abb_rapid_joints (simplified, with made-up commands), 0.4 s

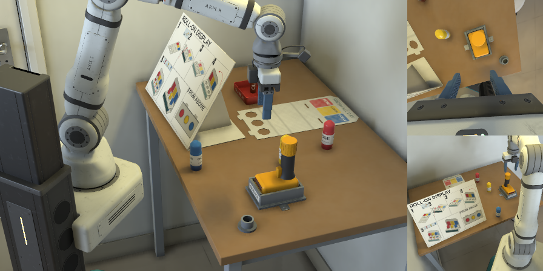R joints 68 11 98 0 72 169, 233 -439 261, -1 1 -100, -84 -54 0, 60. Torso joints 427. Base. Camera -998 -931 1024, 74 40 -54, 47 -88 -1
MoveAbsJ [68.4,10.6,97.5,-0.2,72.5,168.8], v10, fine, tool0;
g_MoveTo 60.2;
Set_torso [427.3];
Set_base [0.0,0.0,0.0];

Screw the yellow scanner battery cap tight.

Stop;
